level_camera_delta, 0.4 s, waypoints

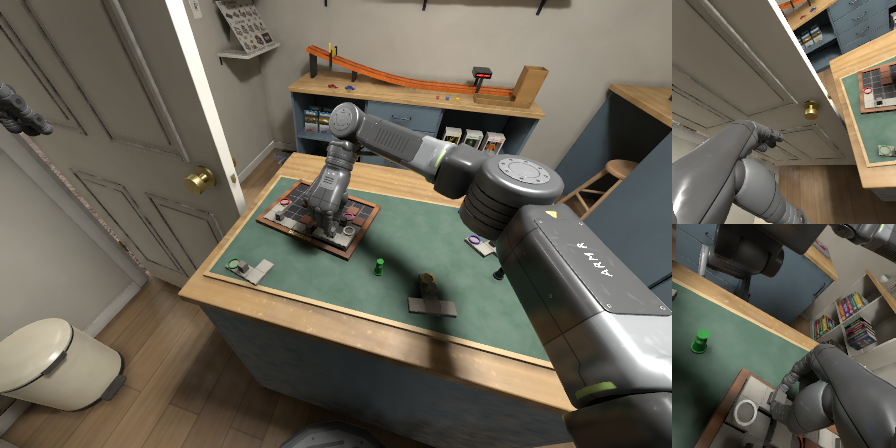R -4 406 396, 0 100 -1, -49 -1 -87, 3, tips 15 34 124, 16 59 125, 7 45 63, -10 43 56, -22 42 51. L -372 139 256, 0 100 0, 14 0 -99, 96, tips 15 12 123, 21 -106 124, 4 -106 125, -13 -107 122, -28 -104 102. Base. Camera 1329, 1 70 71, 100 -1 0

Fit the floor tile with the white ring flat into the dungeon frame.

R500513500500500500497t502512496i502489496m500500500r500500500l501499501 L500500500 B500500500
